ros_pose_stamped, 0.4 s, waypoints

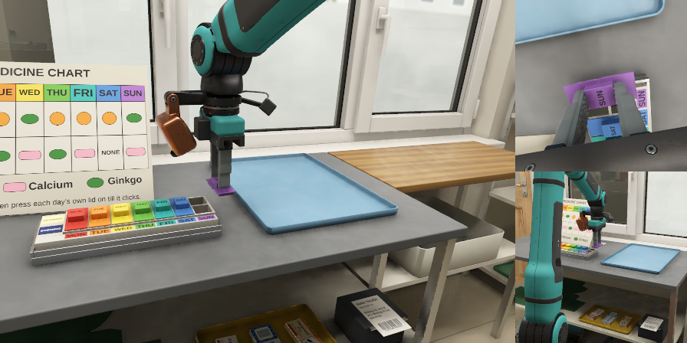R 694 61 87, 0 -1 -100, -100 8 0, 29. Camera 109 324 331, 81 -48 -34, -49 -87 5
pose: {position: {x: 0.6941, y: 0.0605, z: 0.0869}, orientation: {x: 0.678, y: -0.735, z: 0.002, w: 0.003}}
gripper: {position: 0.0288}

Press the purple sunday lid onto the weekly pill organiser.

pose: {position: {x: 0.6963, y: 0.1012, z: 0.0657}, orientation: {x: 0.663, y: -0.748, z: -0.001, w: 0.001}}
gripper: {position: 0.0198}
